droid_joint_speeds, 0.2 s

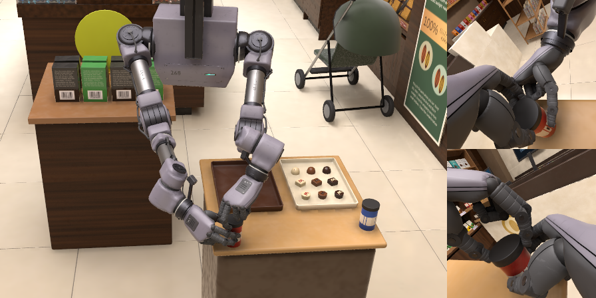R joints 56 -20 34 51 -51 3, 686 165 913, -21 87 -44, 97 24 0, 39, tips 14 17 124, 23 71 126, 5 71 126, -12 41 57, -27 38 53. L joints 52 -3 69 22 -93 -36, 686 167 953, -1 0 -100, -70 71 1, 44, tips 12 -15 124, 23 -75 125, 5 -73 125, -12 -41 58, -27 -38 53. Torso joints 399. Base. Camera 2041 161 1963, -87 -2 -50, -4 100 4

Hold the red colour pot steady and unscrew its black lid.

[0.00, 0.00, 0.00, 0.00, 0.00, 0.00, 0.75, 0.000, 0.000, 0.000, 0.000, -0.006, -0.002, 0.000, 0.000, 0.000, 0.000, 0.000, 0.000, -0.001, 0.004, -0.008, -0.34, -0.37, 0.46, -1.34, 0.35, 1.58, 0.70, 0.009, -0.006, -0.001, 0.000, 0.000, 0.000, 0.000, 0.000, 0.000, 0.000, 0.000, 0.000, 0.000, -0.001, -0.005, 0.000, 0.000, 0.000, 0.00]
